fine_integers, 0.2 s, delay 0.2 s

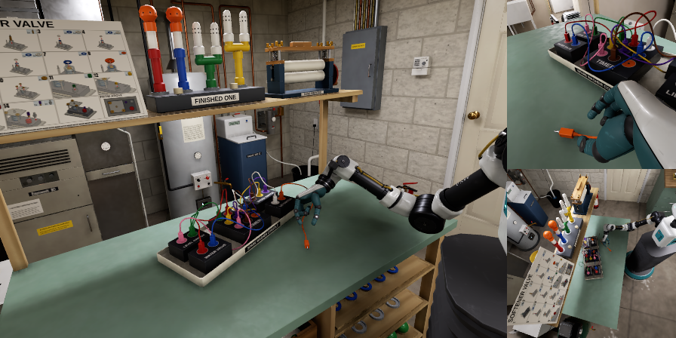R 533 -189 60, -22 66 -72, 95 33 1, 16, tips 15 25 124, 15 69 126, 6 44 74, -10 40 66, -21 39 59. Base. Camera 264 633 547, 46 -82 -32, -88 -47 -6
53278,-18851,5997,-14252,-20065,-5795,1645,1517,2481,12433,1525,6859,12555,601,4392,7413,-964,4022,6580,-2098,3908,5938,0,0,0

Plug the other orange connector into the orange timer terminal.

52958,-18175,4244,-13907,-19979,-5715,1629,1511,2513,12393,1509,6862,12555,580,4400,7498,-965,4012,6556,-2048,3913,5947,-9,1,-4
